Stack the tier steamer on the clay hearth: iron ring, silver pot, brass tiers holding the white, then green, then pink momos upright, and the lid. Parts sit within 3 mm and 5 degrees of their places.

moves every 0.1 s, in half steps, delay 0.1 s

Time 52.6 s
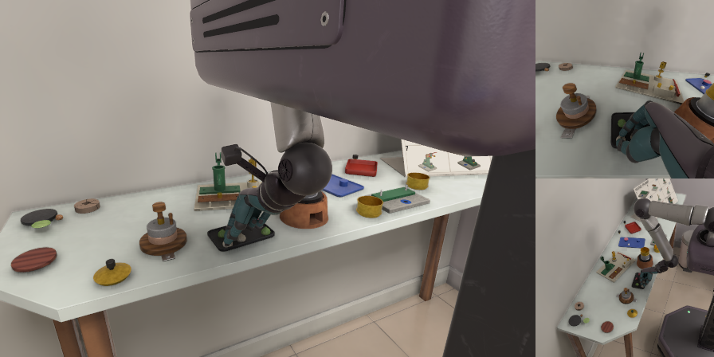C521 R482583386450587494488500599000t515537624i516556625m506544572r490540564l478540558e501464402

Ri500498500l501500499
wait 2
Rt500502499
R502496501
R507474504500498500500
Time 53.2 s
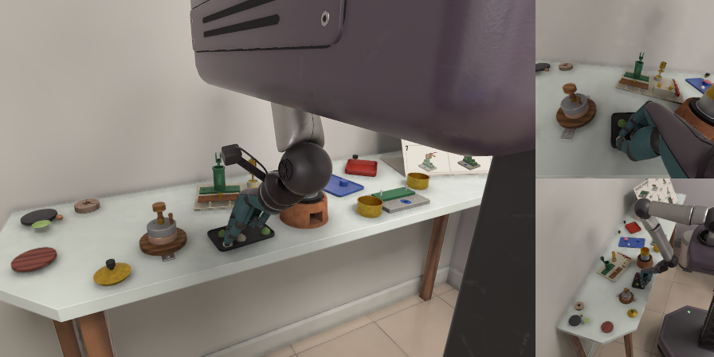C521 R482583386450587494488500599000t515538624i516556626m506544571r490540563l479540557e501464402

R515448510500494500500t500503499i501497499
R535424524500490500500
R555410538500488500500
R567404549500486500500e543380499
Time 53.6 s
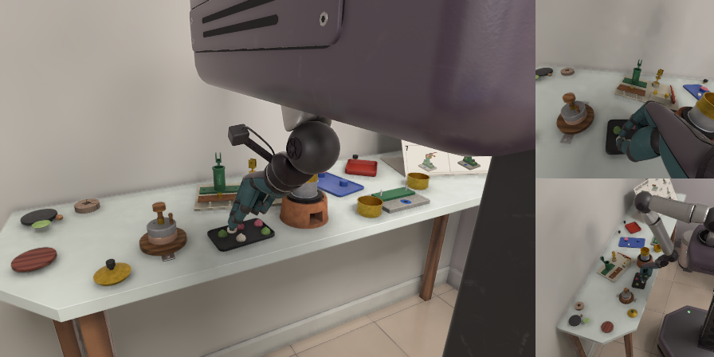C521 R485574389451587492484500599000t515538624i517555625m506544571r490540563l479540557e503456403

R574404553500486500500
R578406555500486500500
R579410557500486500500
R583416562500484500500
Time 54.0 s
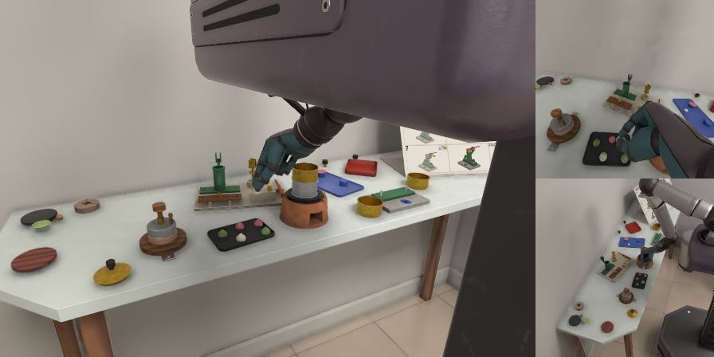C521 R498558398452587489476500597000t515538624i517555625m506544571r490540563l479540557e511436402

R589428567500482500500e559420476
R597454571500480500500e557454488
R600478572500480500500e555488503
R592500566500482500500
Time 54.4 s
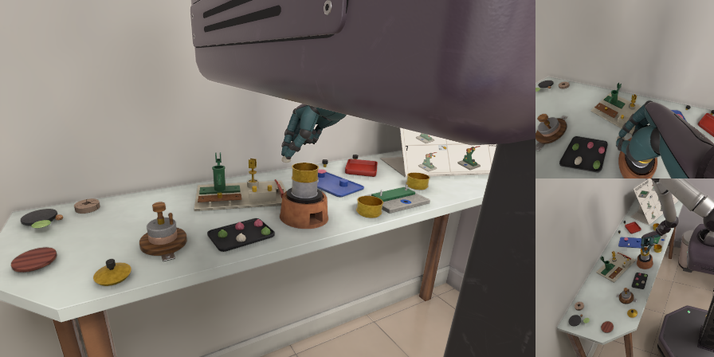C521 R513547410453587484466499594000t515538624i517555625m506544571r490540563l479540557e522421399

R579512557500486500500
R558518540500490500500
R538514526500494500500
R521508513
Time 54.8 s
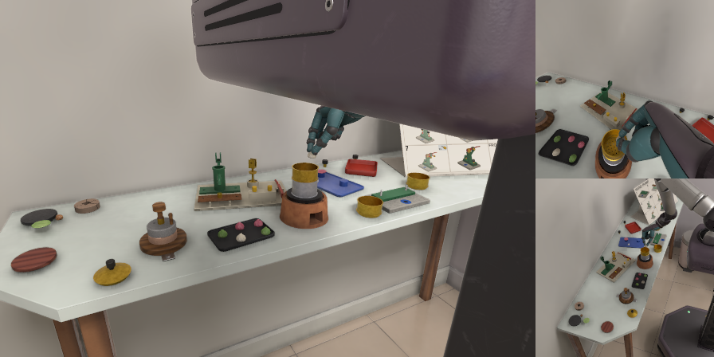C521 R526549419454587480458499591000t515538624i517555625m506544571r490540563l479540557e530425401

hold
hold
R499500497
hold
R499500497
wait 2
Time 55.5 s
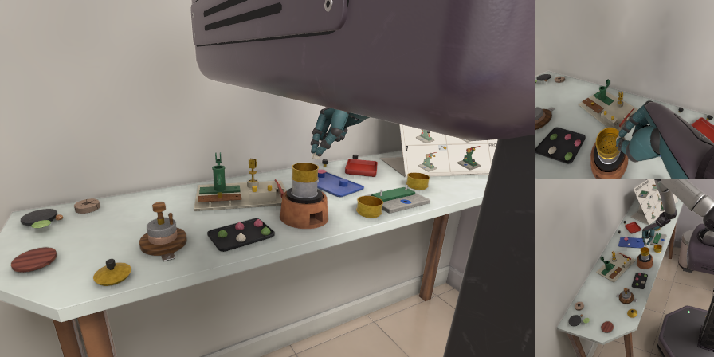C521 R528550421455587479458499591000t515538624i517555625m506544571r490540563l479540557e531427402

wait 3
R484508492
R467518486
R456532480
R458540481
R470538487
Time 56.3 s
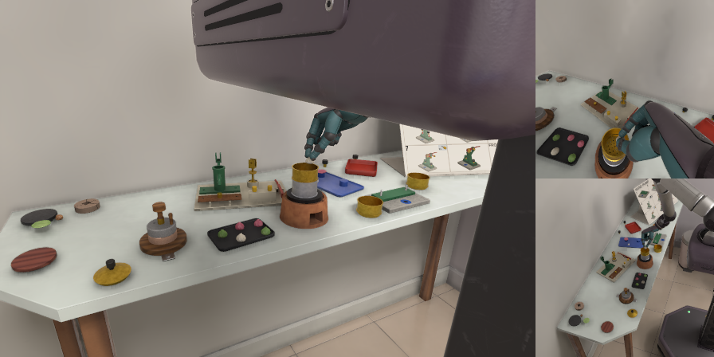C521 R523553419454587479458499591000t515538624i517555625m506544571r490540563l479540557e530428403

R484532492
R493522496
R497518496
hold
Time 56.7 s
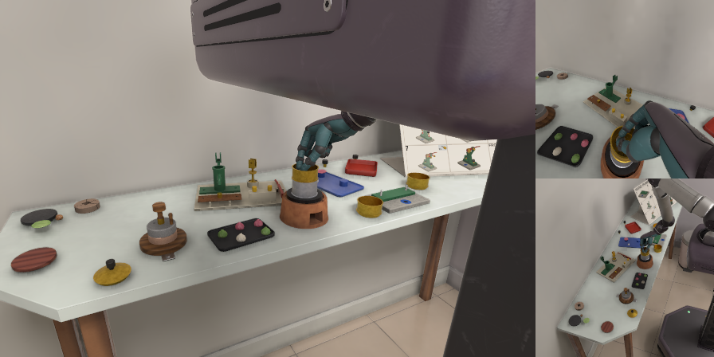C521 R519559417455587479458500591000t515538624i517555625m506544571r490540563l479540557e528433404

R501504498
hold
hold
Rt500498500i500501500
hold
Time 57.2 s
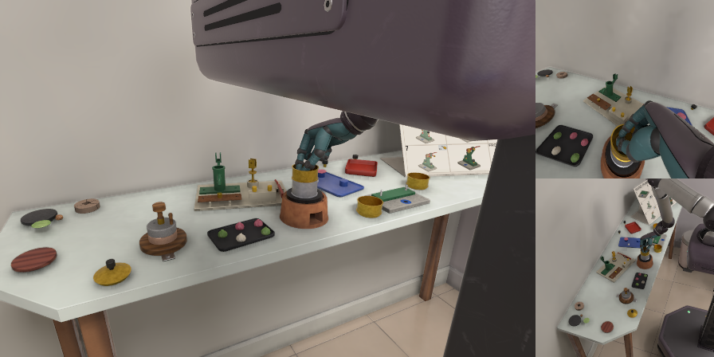C521 R519560417455587479458499591000t515538624i517555625m506544571r490540563l479540557e529435405

Rt500497500
Ri500501500
Rt500499500
hold
Ri500501500
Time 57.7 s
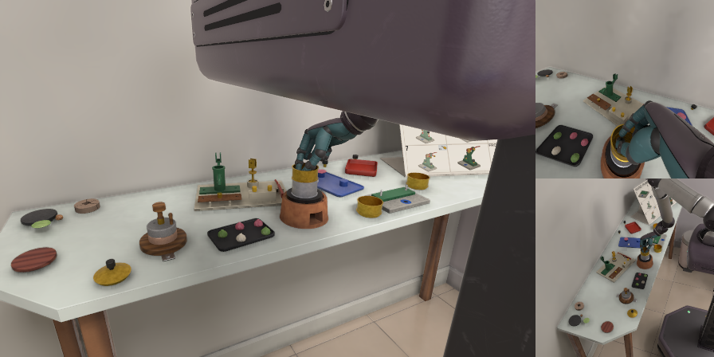C521 R519560417455587479458499591000t515535624i517557625m506544571r490540563l479540557e529435405

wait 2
R501494498
R501486498i500501500
R499464497
R495446493501500498500
R475446479506500487500
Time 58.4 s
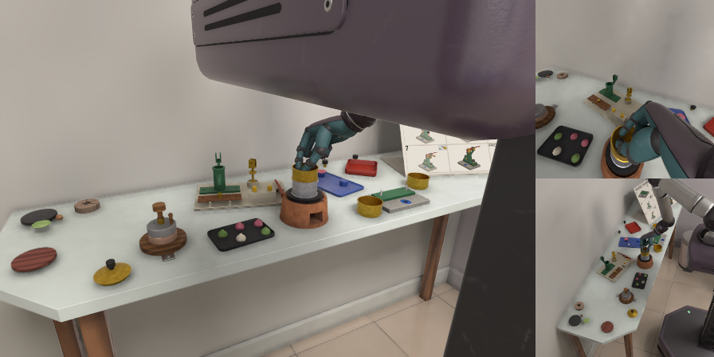C521 R519558417455587479458500591001t515535624i517558625m506544571r490540563l479540557e528432404

R453460461513500475500e421434461
R433476446515500465500
R425488440517500462500
R426496438518500460500
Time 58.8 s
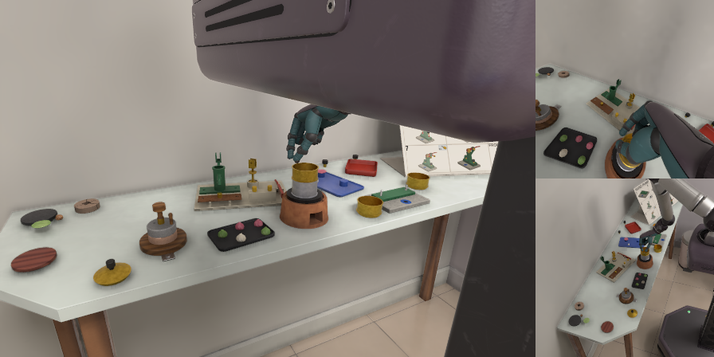C521 R513551413465592485458499591001t515535624i517558625m506544571r490540563l479540557e518422398

R430502438519500458500
R438512445519502458500
R445526450519502458500
R448544456519502458500e338550399
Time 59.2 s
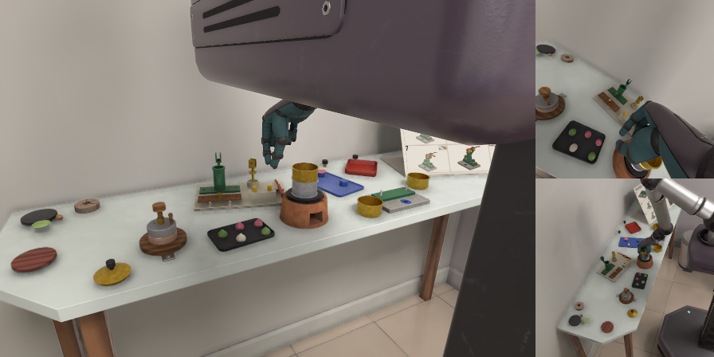C521 R501551403488599495458500591001t515535624i517558625m506544571r490540563l479540557e495417387

R452560458519502458500e338570386
R451574460520502461500e344594369
R454584462520500461500e361606357
R462580468518500464500
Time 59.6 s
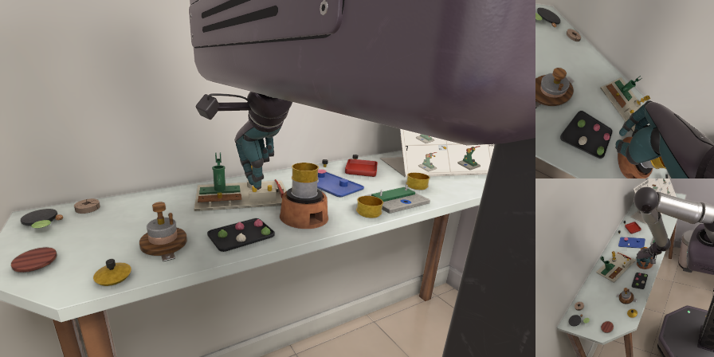C521 R493560396513599506459500591001t515535624i517558625m506544571r490540563l479540557e468428369

R470566474515502470500
R479546483511502479500
R487532489507502486500
R494518495
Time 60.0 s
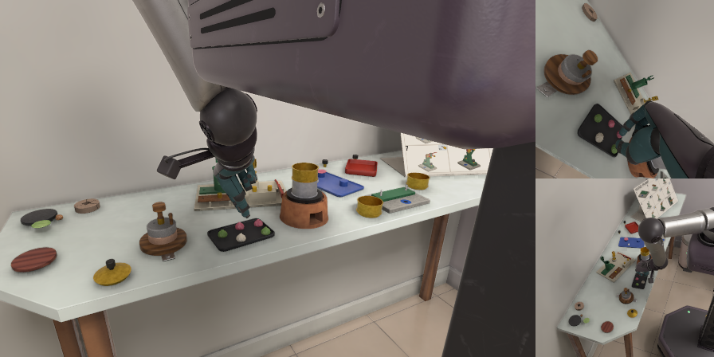C521 R488572392532594514459500591001t515535624i517558625m506544571r490540563l479540557e452443347

R499508497504500497500
R501500498
hold
R502498501500500500500
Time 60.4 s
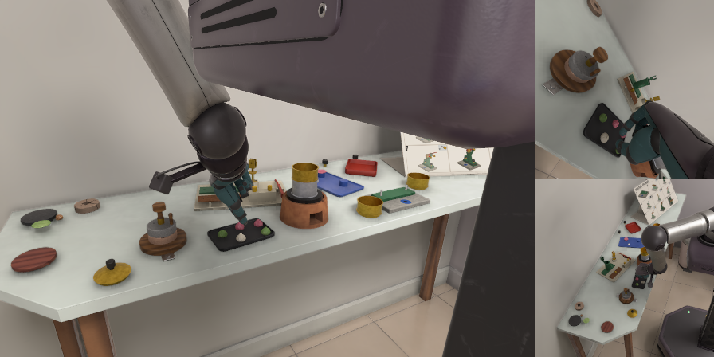C521 R487575391535592516459499591001t515535624i517558625m506544571r490540563l479540557e450447342

hold
hold
hold
hold
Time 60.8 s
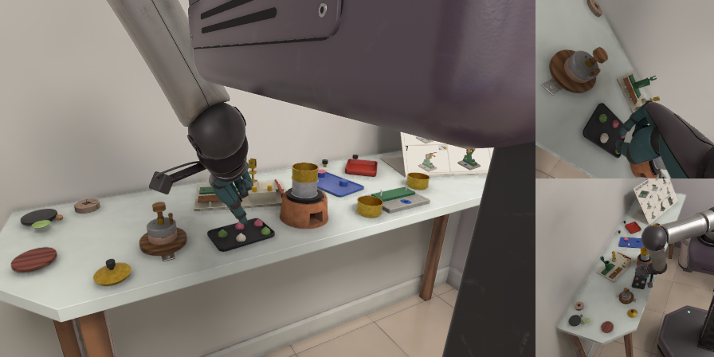C521 R487575391535592516459500591001t515535624i517558625m506544571r490540563l479540557e450447342

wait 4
R505500498
hold
hold
R503498499
hold
hold
R499520497t500494500i498506500m500500502r500500502l500500502
R497540496
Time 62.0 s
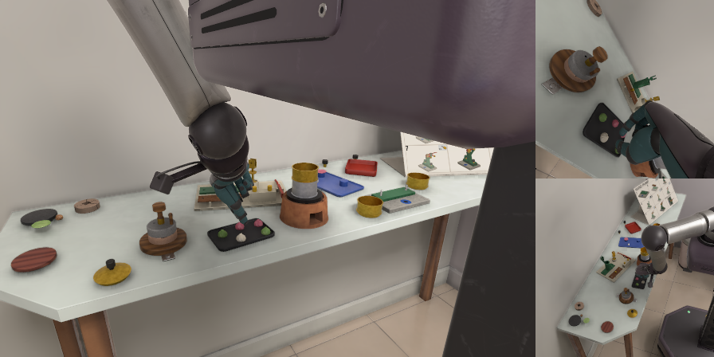C521 R487575391535592516459500591001t515535624i517558625m506544571r490540563l479540557e450447342

R497548496m500500502r500500502
R499540497m500500502r500500502l500499501
R501524498
hold
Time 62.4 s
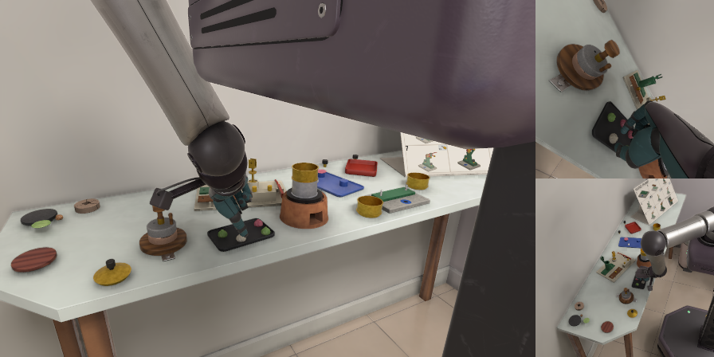C521 R487582391535592516459500591009t515529624i515563625m506544573r491540565l479539559e449454342

hold
hold
Rt500505500i500496500
hold
Ri501495500
